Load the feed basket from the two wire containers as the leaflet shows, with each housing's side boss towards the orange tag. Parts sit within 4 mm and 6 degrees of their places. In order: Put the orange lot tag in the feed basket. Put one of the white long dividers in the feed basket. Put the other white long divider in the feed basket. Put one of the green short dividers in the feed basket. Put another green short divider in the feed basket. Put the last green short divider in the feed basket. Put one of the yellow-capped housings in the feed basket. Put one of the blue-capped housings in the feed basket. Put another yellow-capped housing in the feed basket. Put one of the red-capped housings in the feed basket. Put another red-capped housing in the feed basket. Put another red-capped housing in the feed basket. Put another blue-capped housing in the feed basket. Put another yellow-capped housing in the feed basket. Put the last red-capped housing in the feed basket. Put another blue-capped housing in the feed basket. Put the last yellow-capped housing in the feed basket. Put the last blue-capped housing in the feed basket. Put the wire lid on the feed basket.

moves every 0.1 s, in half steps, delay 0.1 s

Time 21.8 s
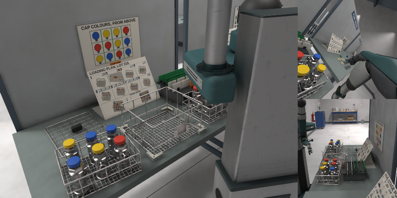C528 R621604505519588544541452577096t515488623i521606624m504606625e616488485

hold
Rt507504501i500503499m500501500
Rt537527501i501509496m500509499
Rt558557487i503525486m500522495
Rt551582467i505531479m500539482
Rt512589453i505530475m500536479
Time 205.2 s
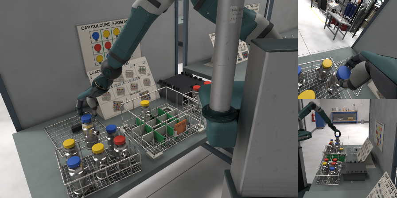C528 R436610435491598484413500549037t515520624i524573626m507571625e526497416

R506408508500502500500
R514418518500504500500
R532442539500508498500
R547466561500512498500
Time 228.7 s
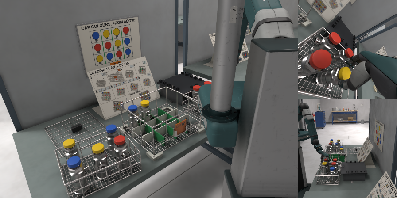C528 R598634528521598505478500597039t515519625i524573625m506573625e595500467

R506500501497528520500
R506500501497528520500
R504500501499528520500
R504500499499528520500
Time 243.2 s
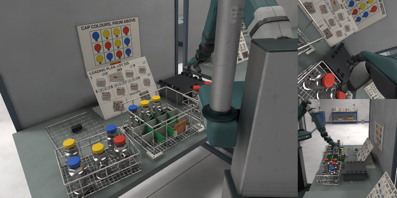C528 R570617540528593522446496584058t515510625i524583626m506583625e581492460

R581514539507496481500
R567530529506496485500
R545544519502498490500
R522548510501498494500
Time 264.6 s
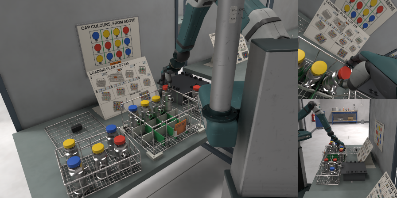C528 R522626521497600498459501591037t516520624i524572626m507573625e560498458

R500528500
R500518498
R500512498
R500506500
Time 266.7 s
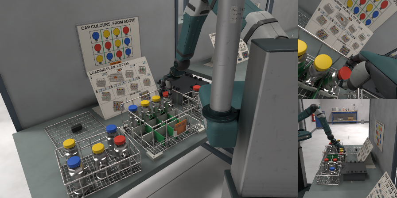C528 R522634521496600499459499591040t516517625i525573625m507573626e558504462

Rt499495500i499507500m500508500
R498502501t499497500i499504500m500509500
Rt500499500m499509500
Rt500501500m499509500
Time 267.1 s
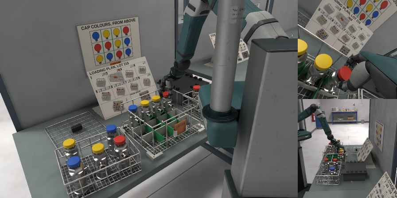C528 R522635521496600499459499591049t515513625i524579626m507575625e558504462

Rm499510500
R497500505
R497496505m500511501
R497488505
R497478505m500511501
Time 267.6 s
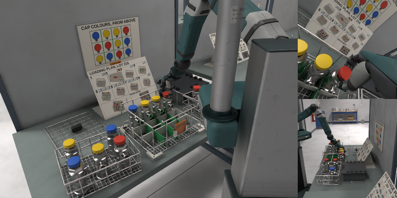C528 R523634521496600499459499591050t515514625i524579626m506578625e558503461

R497472503
R497478503
R498486501m501505500
R498494500m501495500
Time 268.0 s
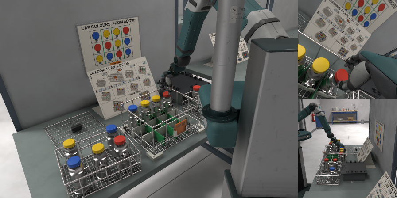C528 R522629521496600499459500591054t515514625i524579626m506587626e559500460

Rm500492500
hold
hold
hold
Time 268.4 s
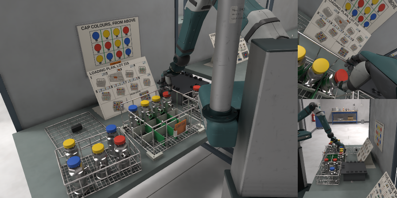C528 R522629521496600498459500591050t515514625i524579626m506580626e559500459

R500492500t500496500i500504500m500504500
R500480498
R499462496
R495450488498498500500
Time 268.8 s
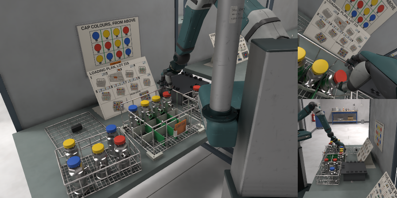C528 R522624521496600499459500591057t515511625i524583626m506583626e560496457

R485456468498498501500
R472466448499496504500
R460480428499494506500
R453492414496494507500
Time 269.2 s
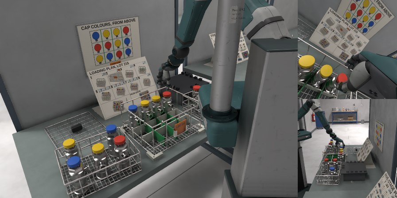C528 R516617510493600497456499590058t515511625i524583626m506584626e560489449

R449498409496492509500
R447500406498490510500
R448502404496490509500
R445500406494490509500
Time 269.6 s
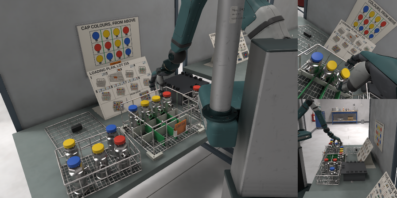C528 R505617490487599494450498587058t515511625i524583626m506584626e554486441

R446500404494488509500
R446500404494488509500
R446498404494486509500
R446498404494486509500
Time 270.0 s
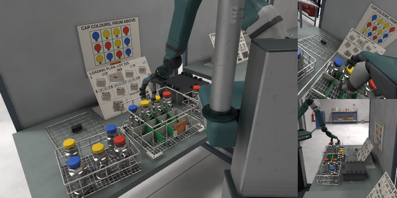C528 R494617470482598489442498582058t515511625i524583626m506584626e549485433

R446500404494486509500
R446500404492486506500
R444500404492486506500
R446500404492486508500
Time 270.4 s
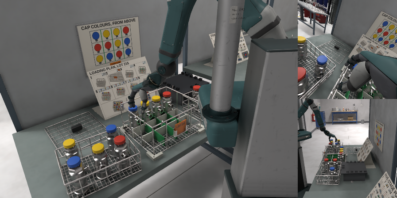C528 R484616453479596483435499576058t515511625i524583626m506584626e544485427

R446500404492486508500
R447502406492486506500
R454516419493488504500
R465530434493492504500
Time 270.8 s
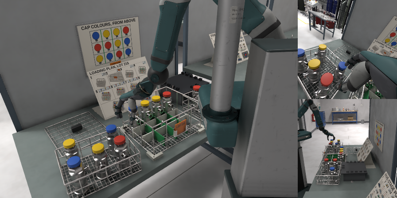C528 R471618431477594475427500568058t515511625i524583626m506584626e536487417

R478542457495496503500
R489548479498498501500
R494536490
R499518496
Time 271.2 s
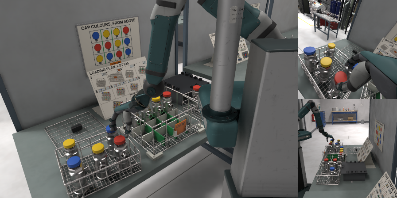C528 R468626425476593473426500567058t515511625i524583626m506584626e530493416

hold
hold
hold
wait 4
R500504500t500505500i500495500m500495500
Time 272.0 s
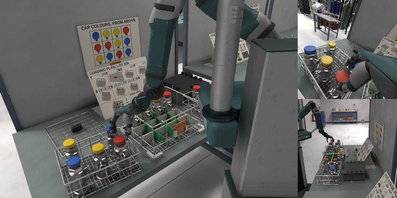C528 R468627425476593473426500567058t515511625i524583626m506584626e528495416

R500510500
R500518502t500505500m500495500
R500524502t500504500i500495500m500494500
R500524500t500504500i500495500m500494500
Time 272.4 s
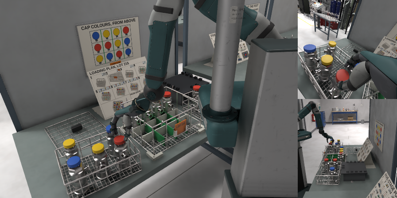C528 R468630425476593473426500567048t515515625i524579626m506579626e526498417

R500522500t500504500i500495500m500494500
R500516500t500504500i500494500m500494500
R502510500t500499500i500499500m500497500
Rt500504499i500498499m500498499
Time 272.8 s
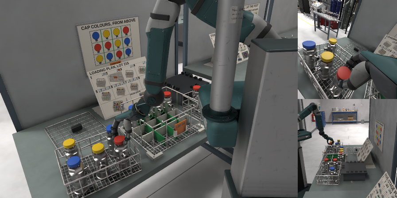C528 R468634425476593473426500567041t515518625i524574626m506573626e524501417

Rt500509498i499496499m500498498
R500500500
Ri499495499m500496499
hold
R500500500502498500500
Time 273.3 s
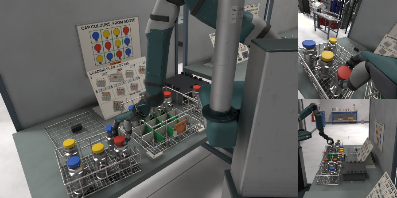C528 R468635425476593473426500567039t515519624i524574625m506572625e524501417

R500498500502496499500t501508499
R500498500505494497500
R498498500510486494500
R497498497513480489500
